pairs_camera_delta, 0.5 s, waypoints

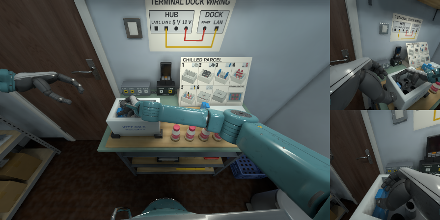R -212 -2 536, -81 40 43, 2 -72 69, 31, tips 15 25 124, 21 71 125, 4 71 125. L -339 -57 409, 70 55 45, -13 72 -68, 52, tips 15 -13 125, 21 -79 125, 4 -80 126. Base. Head -3 47. Camera 524, 0 -68 -73

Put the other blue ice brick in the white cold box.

R: position x=+177 y=-38 z=-33 rotation rx=+0.5 ry=-0.7 rz=-6.3 grip=+9 thumb thumb_x=+1 thumb_y=-5 thumb_z=+0 index index_x=+0 index_y=+4 index_z=+0 middle middle_x=+0 middle_y=+4 middle_z=+0 | L: position x=+188 y=-8 z=+39 rotation rx=+0.2 ry=-2.3 rz=-1.4 grip=-6 thumb thumb_x=+0 thumb_y=-3 thumb_z=+0 index index_x=+0 index_y=+2 index_z=+1 middle middle_x=-1 middle_y=+2 middle_z=+0 | base forward=+0 left=+0 turn_left=+0.0 | head pan=-0.1 tilt=+0.0
